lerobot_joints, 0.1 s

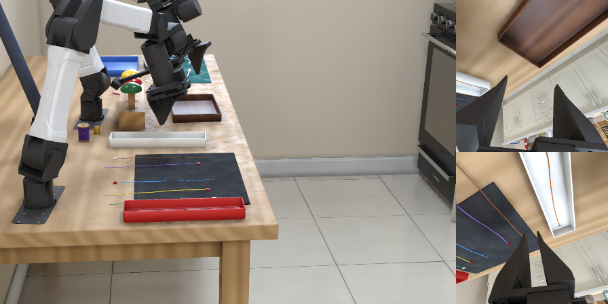R joints 56 22 85 60 104 63, 288 36 88, 32 5 -95, 13 99 10, 17. L joints 6 -18 121 50 91 -41, 334 302 128, 45 -3 -89, 66 69 31, 75. Camera 476 -1779 669, -1 94 -34, 100 2 2
{"right_j1.pos": 56.1, "right_j2.pos": 21.9, "right_j3.pos": 85.3, "right_j4.pos": 59.8, "right_j5.pos": 103.6, "right_j6.pos": 62.9, "right_grip.pos": 23, "left_j1.pos": 6.1, "left_j2.pos": -18.1, "left_j3.pos": 120.8, "left_j4.pos": 50.2, "left_j5.pos": 90.8, "left_j6.pos": -41.1, "left_grip.pos": 100}

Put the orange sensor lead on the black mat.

{"right_j1.pos": 58.7, "right_j2.pos": 32.2, "right_j3.pos": 72.5, "right_j4.pos": 65.7, "right_j5.pos": 101.2, "right_j6.pos": 59.3, "right_grip.pos": 23, "left_j1.pos": 6.1, "left_j2.pos": -18.1, "left_j3.pos": 120.8, "left_j4.pos": 50.2, "left_j5.pos": 90.8, "left_j6.pos": -41.1, "left_grip.pos": 100}
